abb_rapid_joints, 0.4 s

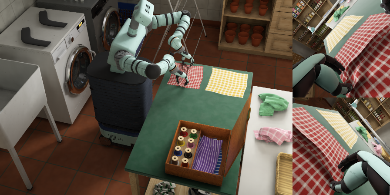R joints 119 63 -103 133 -151 85 -97, 491 -113 19, 0 0 -100, 100 -1 0, 35, tips 12 16 104, 17 63 105, 3 63 105. L joints 98 57 -78 134 83 -108 135, 484 89 19, 2 0 -100, -100 0 -2, 34, tips 13 -16 104, 18 -63 105, 3 -63 105. Torso joints 113. Base. Camera 848 -1801 1550, -25 68 -69, 95 30 -5
T_ROB_R: MoveAbsJ [119.2,62.5,-102.7,133.4,-151.5,85.1,-96.6], vmax, fine, tool0;
T_ROB_R: g_MoveTo 34.7;
T_ROB_R: Set_thumb [12.2,15.5,104.1];
T_ROB_R: Set_index [17.3,62.6,105.0];
T_ROB_R: Set_middle [3.2,63.1,105.4];
T_ROB_L: MoveAbsJ [98.3,57.5,-78.3,133.5,83.4,-108.1,135.2], vmax, fine, tool0;
T_ROB_L: g_MoveTo 34.3;
T_ROB_L: Set_thumb [12.8,-16.0,104.1];
T_ROB_L: Set_index [17.7,-62.9,105.4];
T_ROB_L: Set_middle [3.3,-62.8,105.1];
Set_torso [113.2];
Set_base [0.0,0.0,0.0];

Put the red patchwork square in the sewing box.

T_ROB_R: MoveAbsJ [118.6,62.2,-103.0,133.3,-152.2,85.0,-96.2], vmax, fine, tool0;
T_ROB_R: Set_thumb [12.4,15.2,104.2];
T_ROB_R: Set_middle [3.3,63.5,105.4];
T_ROB_L: MoveAbsJ [97.7,57.2,-78.6,133.5,82.5,-108.0,135.3], vmax, fine, tool0;
T_ROB_L: Set_thumb [12.9,-15.7,104.1];
T_ROB_L: Set_index [17.7,-63.0,105.4];
T_ROB_L: Set_middle [3.3,-62.9,105.1];
